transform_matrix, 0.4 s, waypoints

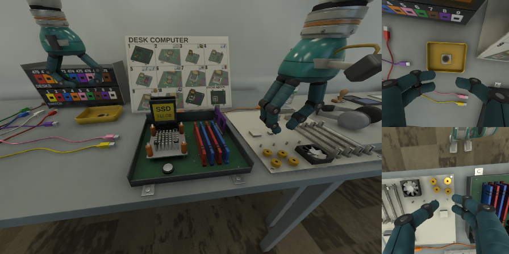R 394 -236 96, 1 0 -100, 3 100 0, 23, tips 0 -21 146, 12 20 147, -12 20 147. L 647 263 126, 9 1 -100, 6 -100 -1, 33, tips 0 26 130, 12 -24 131, -12 -25 131. Base. Head -8 33. Camera 195 -13 235, 83 -12 -54, -14 -99 0
right matrix: -1.000 0.028 0.005 0.394 0.028 1.000 0.001 -0.236 -0.005 0.001 -1.000 0.096; gripper: 0.023; thumb: 0.000 -0.021 0.146; index: 0.012 0.020 0.147; middle: -0.012 0.020 0.147
left matrix: 0.994 0.062 0.090 0.647 0.061 -0.998 0.013 0.263 0.090 -0.007 -0.996 0.126; gripper: 0.033; thumb: 0.000 0.026 0.130; index: 0.012 -0.024 0.131; middle: -0.012 -0.025 0.131
base: 0.000 0.000 0.000
head: -0.141 0.575

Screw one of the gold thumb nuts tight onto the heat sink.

right matrix: -1.000 0.010 0.011 0.393 0.010 1.000 -0.005 -0.269 -0.011 -0.005 -1.000 0.047; thumb: 0.000 -0.020 0.146
left matrix: 0.994 0.064 0.087 0.647 0.063 -0.998 0.016 0.263 0.088 -0.010 -0.996 0.126; middle: -0.012 -0.024 0.131
